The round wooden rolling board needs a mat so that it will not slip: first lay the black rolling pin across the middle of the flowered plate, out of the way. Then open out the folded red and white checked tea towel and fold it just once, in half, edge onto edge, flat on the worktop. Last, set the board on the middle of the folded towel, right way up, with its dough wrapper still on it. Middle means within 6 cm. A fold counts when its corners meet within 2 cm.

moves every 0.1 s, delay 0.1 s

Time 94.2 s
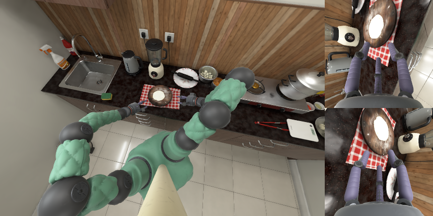C566 R537713364429556543452417530050e577593319 L460713353555556562546541421050e420606266

done
